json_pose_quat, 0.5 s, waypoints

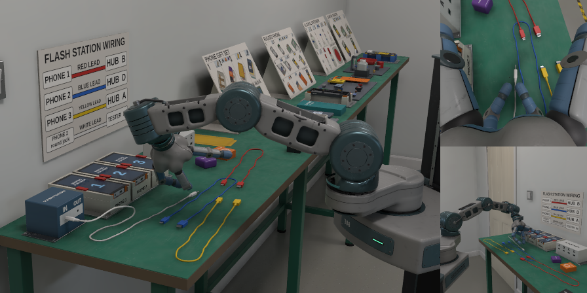R 432 -366 53, -52 -32 -79, 11 89 -43, 125, tips 0 -126 136, 128 0 134, 0 18 158, -18 0 157. Base. Camera 1118 1113 645, -45 -84 -29, -89 46 3
{"arm": {"position": [0.432, -0.366, 0.053], "rotation": [0.255, -0.111, -0.939, 0.201], "gripper": 0.125, "thumb": [0.000, -0.126, 0.136], "index": [0.128, 0.000, 0.134], "middle": [0.000, 0.018, 0.158], "ring": [-0.018, 0.000, 0.157]}, "base": [0.000, 0.000, 0.000]}

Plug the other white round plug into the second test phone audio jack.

{"arm": {"position": [0.418, -0.370, 0.017], "rotation": [0.259, -0.114, -0.938, 0.201], "thumb": [0.000, -0.126, 0.135], "ring": [-0.018, 0.000, 0.159]}}
